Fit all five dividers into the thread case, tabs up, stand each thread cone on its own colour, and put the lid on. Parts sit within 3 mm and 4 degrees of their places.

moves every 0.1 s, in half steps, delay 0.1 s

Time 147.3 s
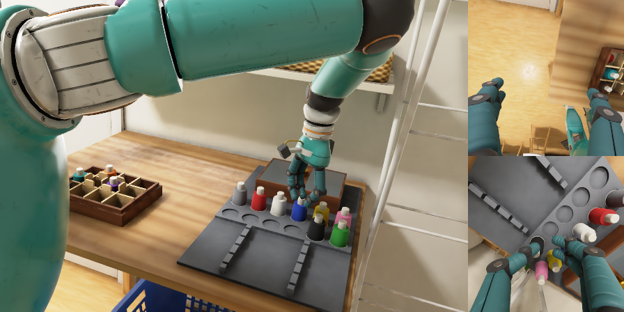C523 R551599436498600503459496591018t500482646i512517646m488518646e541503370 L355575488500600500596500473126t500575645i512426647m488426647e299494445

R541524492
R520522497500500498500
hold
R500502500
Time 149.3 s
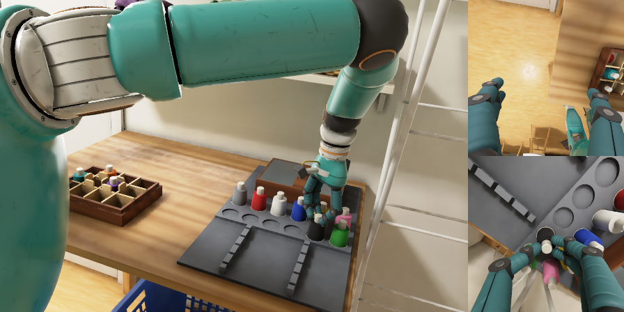C523 R557608434499600504459496591013t500485646i512515647m488515647e541508373 L355575488500600500596500473126t500575645i512426647m488426647e299494445

Ri500494500m500494500
Ri500497500m500495500
Rt500501500i500499500m500499500
Rt500506498i500498499m500498499
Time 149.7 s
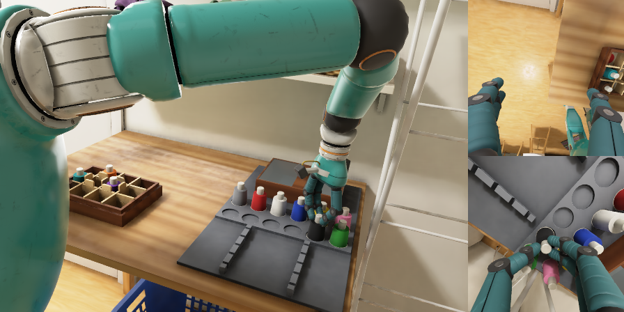C523 R557608435499600504459496591010t500483646i512510647m488510647e541508373 L355575488500600500596500473126t500575645i512426647m488426647e299494445

Rt500510497i500495498m500496498
Rt500511496i500493497m500494497
R500500500
R500484500t500510496m500494497
R500462500m500494498
R496438501e497468482
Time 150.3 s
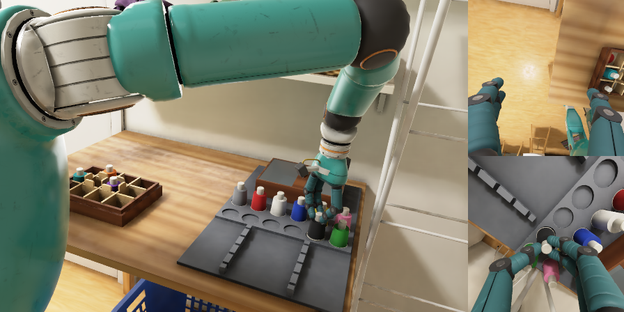C523 R557606434499600503459497591007t500486645i512510646m488510646e541507373 L355575489500600500596500473126t500575645i512426647m488426647e299494445

R484426502e496464476
R457430507
R429444509
R405468511
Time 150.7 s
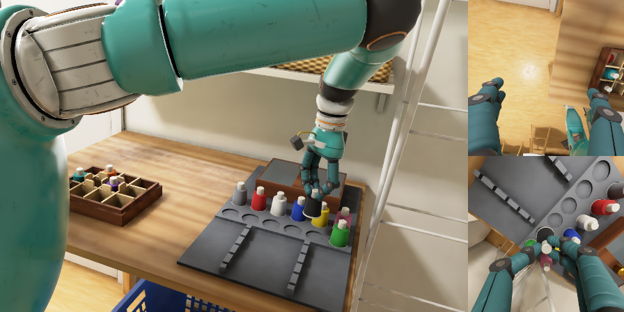C523 R548591435499600503459496591007t500486645i512510646m488510646e540500366 L355575488500600500596500473126t500575645i512426647m488426647e299494445

R392488511
R390500511
R391500513e493488535
R389500513e488486542
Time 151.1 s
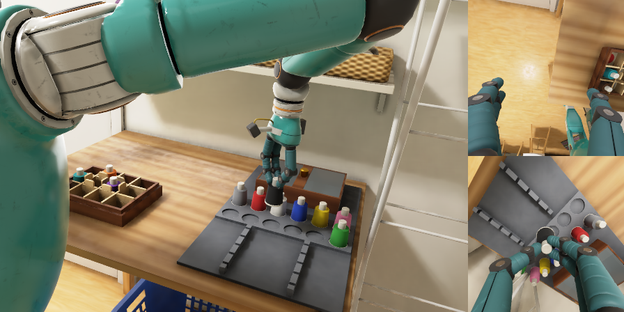C523 R528589437499600503459497591007t500486645i512510646m488510646e540499368 L355575488500600500596500473126t500575645i512426647m488426647e299494445

R388500511e487490547
R390502509e484492553
R390500511500500502500e477488560
R390498511
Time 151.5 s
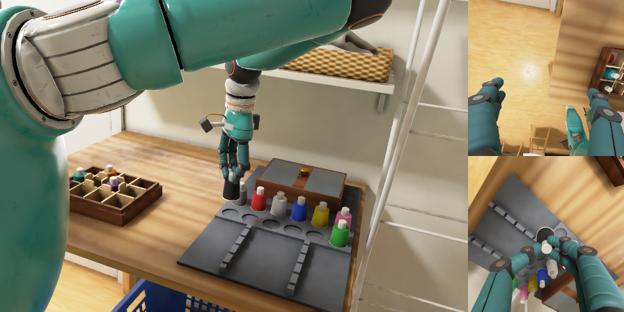C523 R504589440499600503459497591007t500486645i512510646m488510646e537496379 L355575488500600500596500473126t500575645i512426647m488426647e299494445

R391498513
R390504511
R390500511e452492578
R388498511e444490580
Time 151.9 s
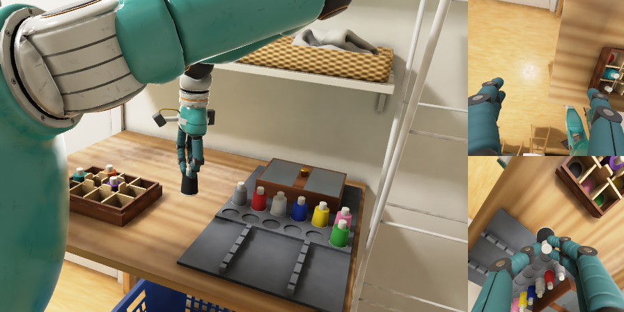C523 R477589443499600503459497591007t500486645i512510646m488510646e527494398 L355575489500600500596500473126t500575645i512426647m488426647e299493445

R391500513e437494579
R393500513e432498573
R400500509e433500565
R414502509e438502554
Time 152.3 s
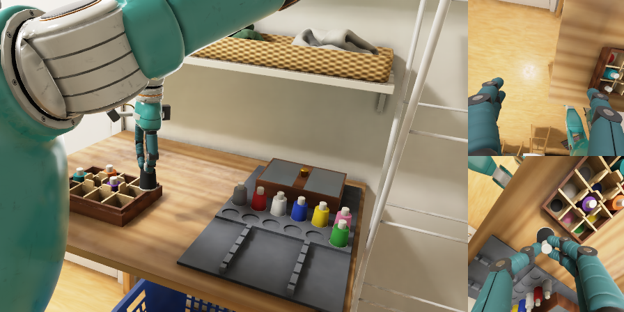C523 R457589445499600504459496591007t500486645i512510646m488510646e516493411 L355575489500600500596500473126t500575645i512426647m488426647e299494445

R430508507e446508545
R449508508e460506530
R468514503
R486512500
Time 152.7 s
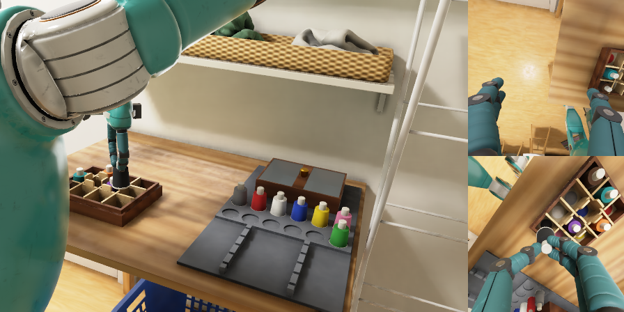C523 R443591447499600503459496591007t500486645i512510646m488510646e504494421 L355575489500600500596500473126t500575645i512426647m488426647e299494445

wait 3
R500500500
hold
hold
R498512500
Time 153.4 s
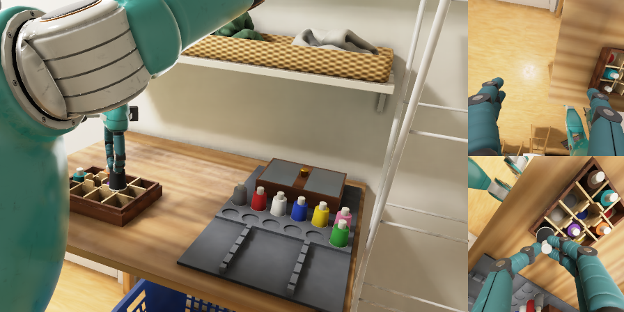C523 R442592447499600504459496591007t500486645i512510646m488510646e503495422 L355575488500600500596500473126t500575645i512426647m488426647e299494445

R498524502
R498540502
R500550500
R500556498
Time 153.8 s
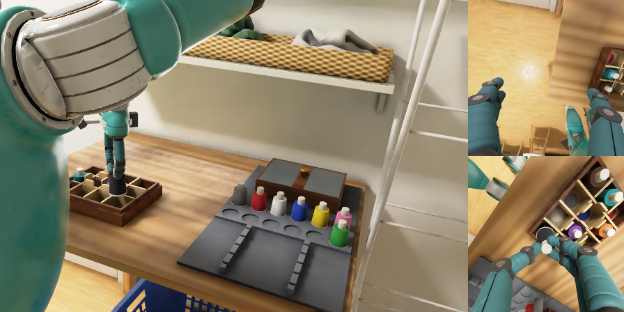C523 R441597447499600503459496591007t500486645i512510646m488510646e502499424 L355575488500600500596500473126t500575645i512426647m488426647e299494445

R500552500
R500540500e489522510
R500524500
R500510500
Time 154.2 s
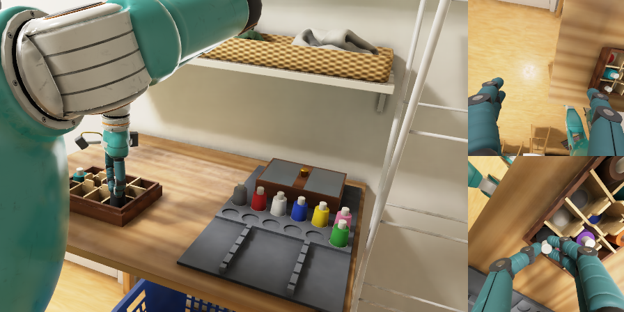C523 R442608447499600503459496591007t500486645i512510646m488510646e500506427 L355575488500600500596500473126t500575645i512426647m488426647e299494445

hold
hold
hold
Rt500505498i500497499m500497499
Rt500499500i500499500m500499500
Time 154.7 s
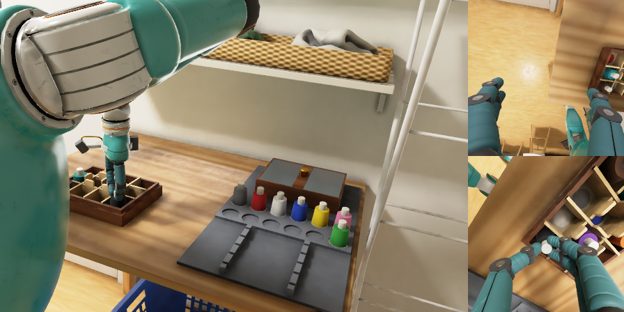C523 R442609447499600504459496591007t500486645i512510646m488510646e500506427 L355575488500600500596500473126t500575645i512426647m488426647e299494445

Rt500498500i500502500m500502500
Rt500497500i500503500m500503500
Rt500497500i500504500m500504500
Rt500497500i500504500m500504500
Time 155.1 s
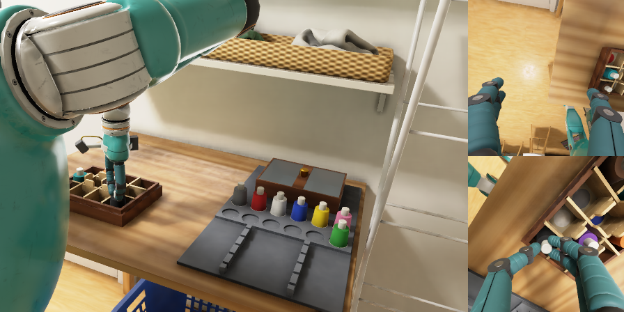C523 R442609447499600504459496591012t500483645i512512647m488512646e500506427 L355575488500600500596500473126t500575645i512426647m488426647e299494445

Rt500499500
Ri500503500m500503500
R500488500t500501500m500503500
R500468500i500502500
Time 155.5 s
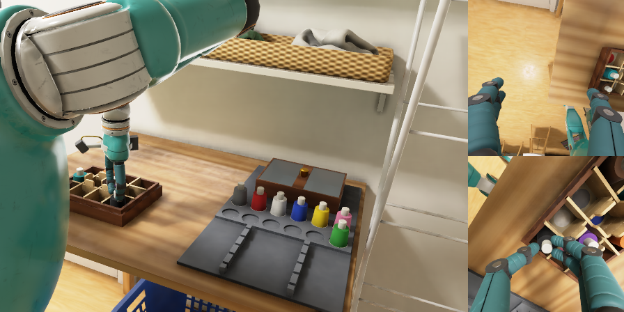C523 R442609447499600504459496591018t500481646i512516647m488516646e500506427 L355575488500600500596500473126t500575645i512426647m488426647e299494445

R518454497
R547456493
R577468490
R599482487e573478438
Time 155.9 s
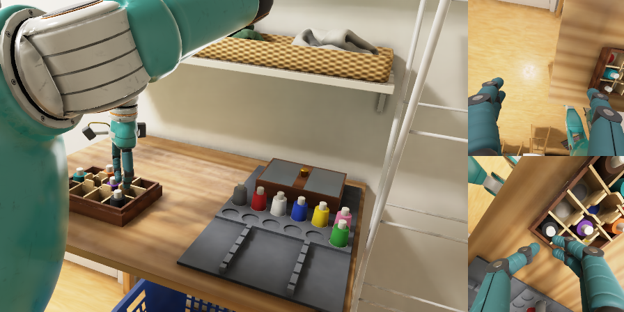C523 R448600446499600504459496591019t500482646i512517647m488517646e505501423 L355575488500600500596500473126t500575645i512426647m488426647e299494445

R609494485e576486429
R611498485e573490424
R613498484
R611500485
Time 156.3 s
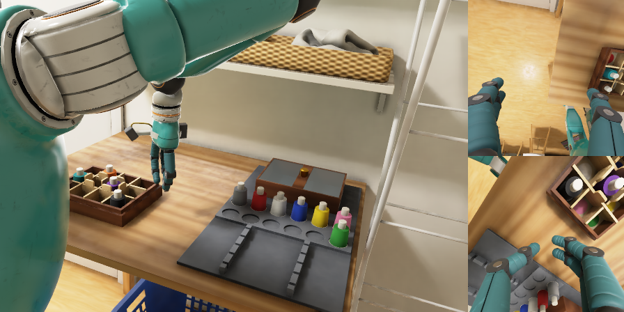C523 R472598443498600504459496591019t500482646i512517647m488517647e521497408 L355575489500600500596500473126t500575645i512426647m488426647e299494445

R611502487
R611502487
R611500485e535500426
R613500484e528500431
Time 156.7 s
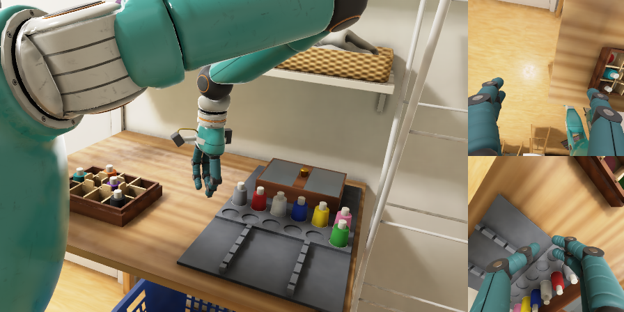C523 R496598440498600504459496591019t500482646i512517647m488517647e533498390 L355575488500600500596500473126t500575645i512426647m488426647e299494445

R611500487e523504438
R611502485e519508442
R613498486e516508447
R613500486e510510458
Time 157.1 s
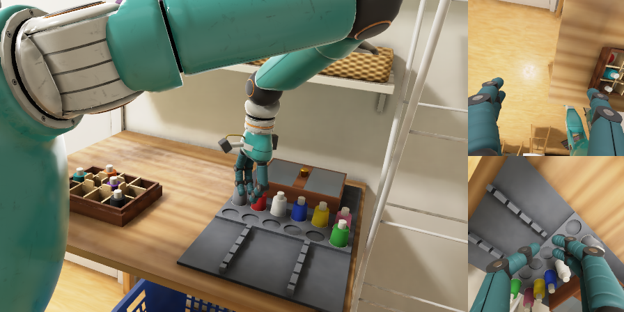C523 R520598436498600503459496591019t500482646i512517647m488517647e538499376 L355575489500600500596500473126t500575645i512426647m488426647e299494445

R611502485e509510468
R611498487e506506475
R613502484
R611502485
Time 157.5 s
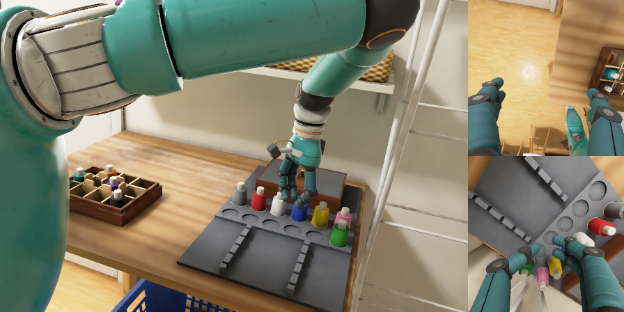C523 R544598433498600503459496591019t500482646i512517647m488517647e540501368 L355575488500600500596500473126t500575645i512426647m488426647e299494445

R601504486500500498500
R586510491
R566518494
R544524495
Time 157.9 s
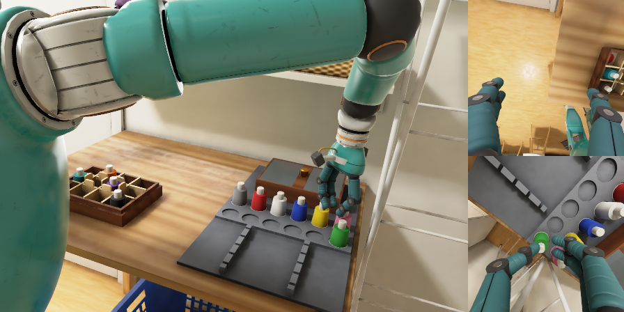C523 R565600430498600503459496591019t500482646i512517647m488517647e541504368 L355575488500600500596500473126t500575645i512426647m488426647e299494445

R524522496
hold
hold
hold
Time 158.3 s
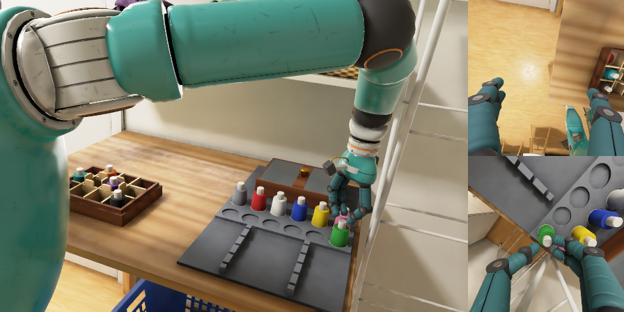C523 R569603430498600503459496591019t500482646i512517647m488517647e542507370 L355575488500600500596500473126t500575645i512426647m488426647e299494445

hold
hold
R498514500
R498526500
R498528500
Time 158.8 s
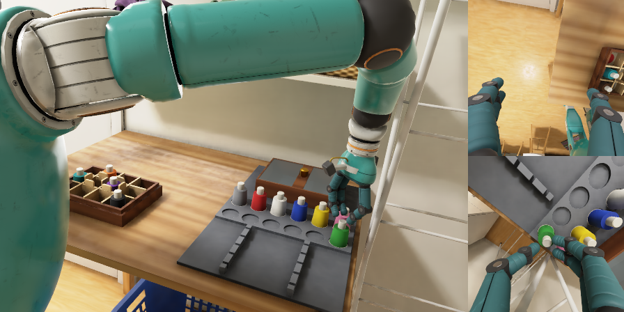C523 R569604430499600503459496591019t500482646i512517647m488517647e542507370 L355575488500600500596500473126t500575645i512426647m488426647e299494445

R500520500e498504512
R500510500
hold
hold
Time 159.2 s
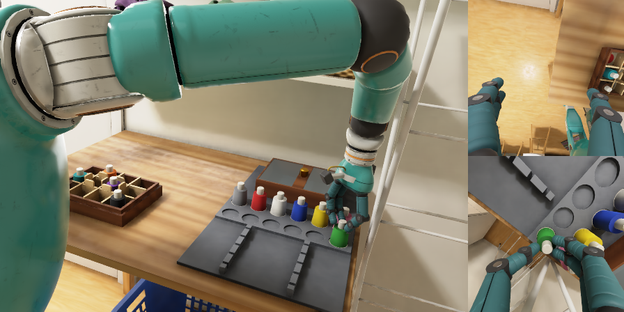C523 R569608430499600504459496591019t500482646i512517647m488517646e541509372 L355575489500600500596500473126t500575645i512426647m488426647e299493445

R500502500
Rt500504500i500496500m500497501
Rt500505500i500495500m500496501
Rt500505500i500495500m500496500
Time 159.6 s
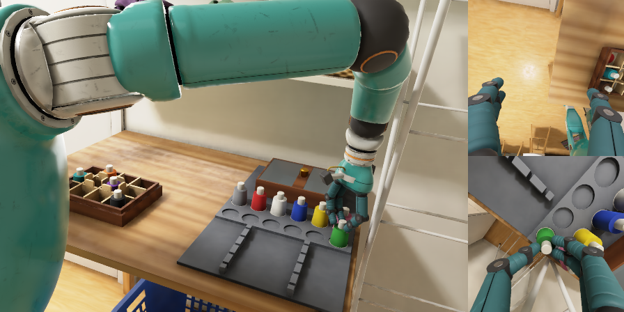C523 R569608430499600504459496591016t500483646i512516647m488516647e541509373 L355575488500600500596500473126t500575645i512426647m488426647e299493445

Rt500500499i500500499m500495500
Rt500500499i500500499m500495500
Rm500495500
Rt500502500i500498500m500501500
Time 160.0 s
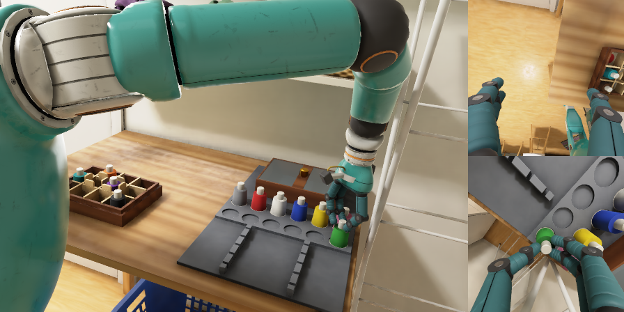C523 R569608430499600504459496591013t500483646i512516647m488511646e541509373 L355575488500600500596500473126t500575645i512426647m488426647e299493445

Rt500507498i500496499m500499499
Rt500510496i500493498m500497498
Rt500510496i500492497m500495498
R500498500i500491497
R500482500
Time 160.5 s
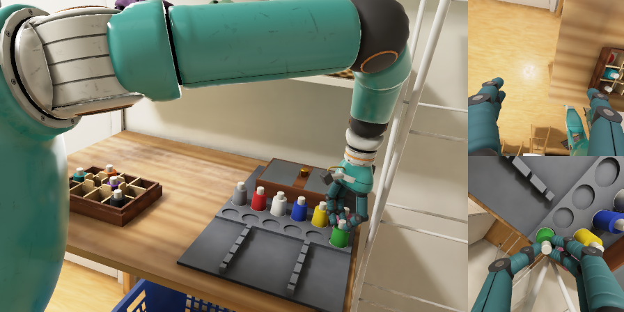C523 R569609430499600503459496591011t500485645i512516647m488511646e541509373 L355575488500600500596500473126t500575645i512426647m488426647e299493445

R500462500
R496440503
R486428504
R460430514
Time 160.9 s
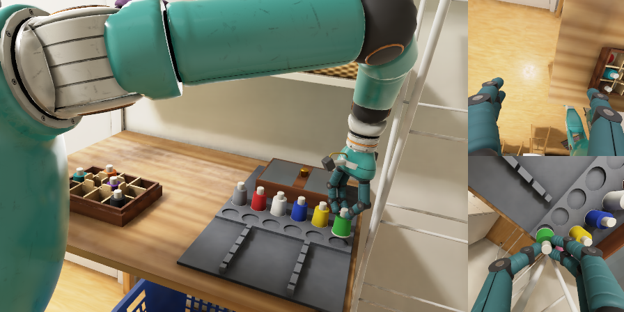C523 R568599430499600503459496591011t500485645i512516647m488511646e541506369 L355575488500600500596500473126t500575645i512426647m488426647e299493445

R433442525
R414468532e496478503
R402490534e495482517
R396500534e494488529
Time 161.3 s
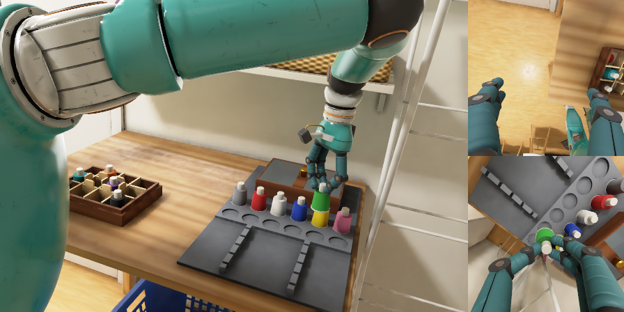C523 R553589435499600503459497591011t500485645i512516647m488511646e541500366 L355575488500600500596500473126t500575645i512426647m488426647e299493445

R394502537e493490533
R396500536e490490540
R398498534e485490549
R398498534e484492551
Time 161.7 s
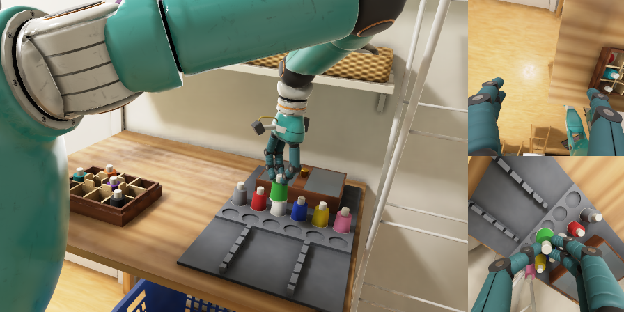C523 R531589443499600503459497591011t500485645i512516647m488511646e539498374 L355575488500600500596500473126t500575645i512426647m488426647e299494445

R396498536500500502500e479490558
R396502534e475494563
R398500536e470492565
R398502534i500490496e464492568
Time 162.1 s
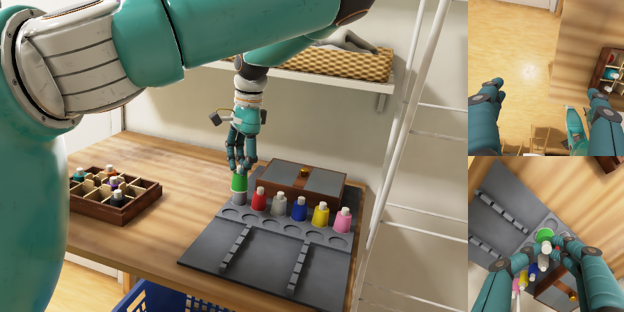C523 R508589450499600503459497591011t500485645i512516647m488511646e534496386 L355575488500600500596500473126t500575645i512426647m488426647e299494445

R398498536e458492569
R396500534e454496570
R396500536e450498569
R398500536e444500567
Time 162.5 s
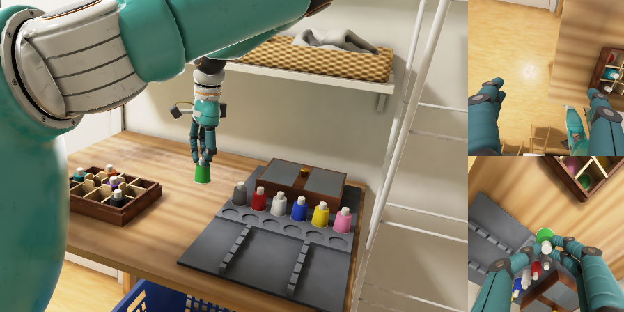C523 R486589458499600503459497591011t500485645i512516647m488510646e525494401 L355575488500600500596500473126t500575645i512426647m488426647e299494445

R398500536e437500566
R400500534e437502561
R408504531e438504554
R421500528
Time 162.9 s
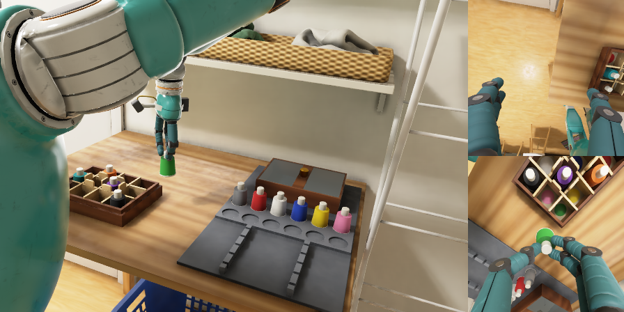C523 R464589466499600503459497591011t500485645i512516647m488510646e512495416 L355575488500600500596500473126t500575645i512426647m488426647e299494445

R435506522
R454510517
R471516511
R486512504
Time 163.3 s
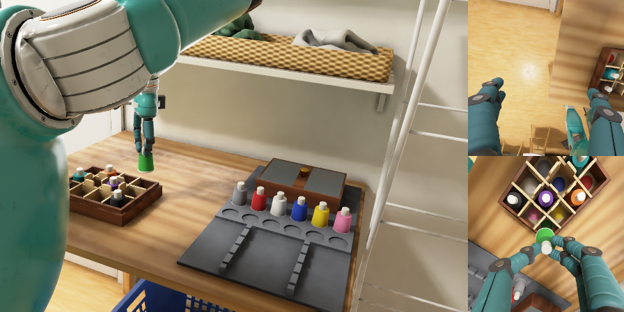C523 R452591470499600503459497591011t500485645i512516647m488510646e501497424 L355575488500600500596500473126t500575645i512426647m488426647e299494445

hold
hold
hold
hold
R500510500502500502500
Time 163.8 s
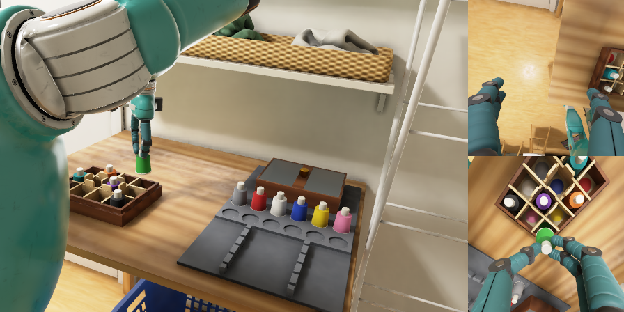C523 R451592470498600503459497591011t500485645i512516647m488510646e500498425 L355575488500600500596500473126t500575645i512426647m488426647e299494445

R500522500503500506500
R502540500
R502552502t500508497i500489495m500496499
R498556500e488528514
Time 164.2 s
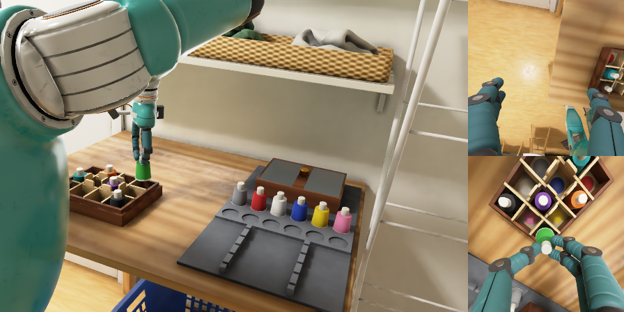C523 R451598471496600504459494591011t500485645i512516647m488510646e501501425 L355575488500600500596500473126t500575645i512426647m488426647e299494445

R498552500
R500538500i500498500m500495498
R500524498t500505498i500500501
R500510500
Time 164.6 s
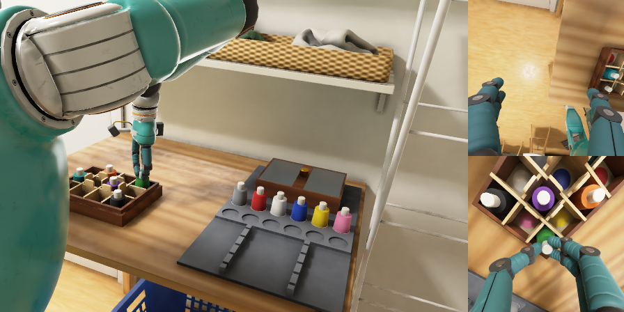C523 R451608471496600504459495591008t500486645i512511645m488511646e499507428 L355575488500600500596500473126t500575645i512426647m488426647e299494445

hold
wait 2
Rt500503499m500498499
Rt500501500i500499500m500499500
Rt500498500i500502500m500501500
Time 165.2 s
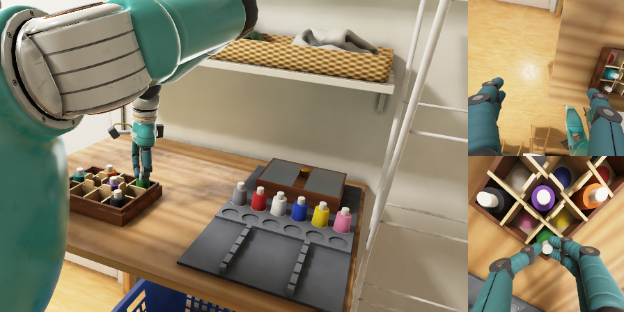C523 R451609471496600504459494591008t500486645i512511645m488512646e499508428 L355575488500600500596500473126t500575645i512426647m488426647e299494445

Rt500497500i500503500m500503500
Rt500497500i500504500
hold
Rm500503500
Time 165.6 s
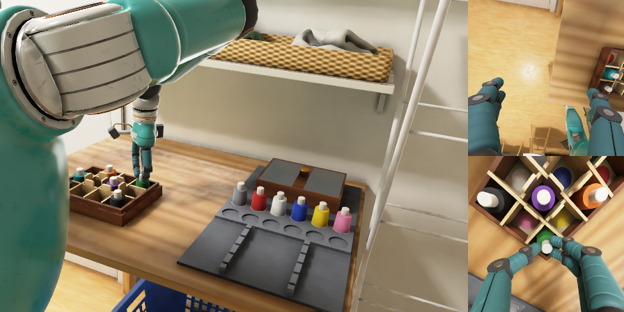C523 R451609471496600504459494591014t500483645i512514646m488514646e499508428 L355575488500600500596500473126t500575645i512426647m488426647e299494445

Ri500502501
R500490500
R500470500i500502501
R514456500t500499500m500501500
R542456497
